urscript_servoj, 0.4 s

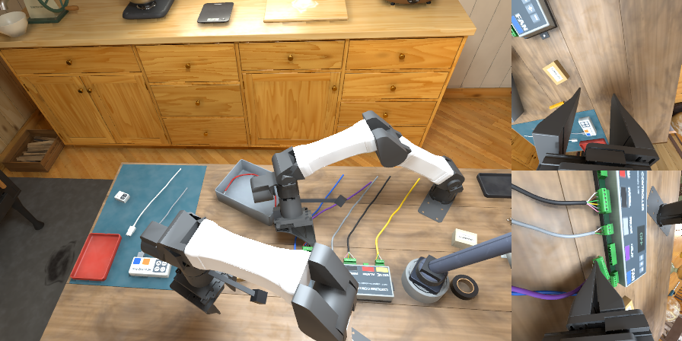R joints 47 52 57 74 54 7, 274 82 38, -46 37 -81, -47 66 58, 0. L joints -13 9 89 82 88 -8, 325 363 149, 3 -3 -100, -9 100 -3, 53. Camera 65 488 880, 45 -47 -76, -78 -63 -8
servoj([0.8177, 0.9125, 0.9902, 1.2946, 0.9387, 0.1271]) # right
rq_move(255) # right
servoj([-0.2319, 0.1530, 1.5447, 1.4240, 1.5358, -0.1406]) # left
rq_move(75) # left

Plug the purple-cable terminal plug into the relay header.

servoj([0.8142, 0.8923, 1.0259, 1.2878, 0.9402, 0.1056]) # right
